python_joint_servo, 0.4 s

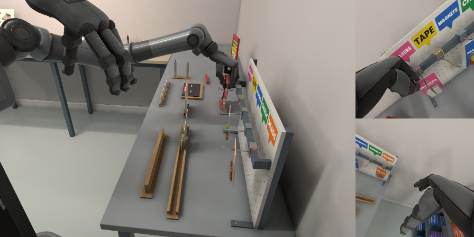R joints 96 42 -48 88 -112 102 -121, 540 22 486, 0 0 -100, 100 0 0, 96, tips 17 -13 122, 29 106 123, 6 107 125, -18 107 121. L joints 29 60 1 69 57 -62 1, 650 609 247, 14 -2 -99, -97 -20 -14, 0, tips 16 -38 124, 24 -54 125, 6 -55 124, -14 -43 57. Torso joints 751. Base. Camera 809 -277 638, -32 78 -53, 92 39 1
right.servo_j([1.684, 0.738, -0.841, 1.532, -1.961, 1.788, -2.114])
right.gripper.move(0.096)
right.move_thumb(0.017, -0.013, 0.122)
right.move_index(0.029, 0.106, 0.123)
right.move_middle(0.006, 0.107, 0.125)
right.move_ring(-0.018, 0.107, 0.121)
left.servo_j([0.503, 1.054, 0.014, 1.202, 0.986, -1.082, 0.022])
left.gripper.move(0.000)
left.move_thumb(0.016, -0.038, 0.124)
left.move_index(0.024, -0.054, 0.125)
left.move_middle(0.006, -0.055, 0.124)
left.move_ring(-0.014, -0.043, 0.057)
torso.move(0.751)
base.move(0.000, 0.000, 0.000)

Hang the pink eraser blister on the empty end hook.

left.gripper.move(0.008)
left.move_thumb(0.016, -0.035, 0.123)
left.move_index(0.024, -0.059, 0.125)
left.move_middle(0.006, -0.058, 0.124)
left.move_ring(-0.014, -0.042, 0.058)
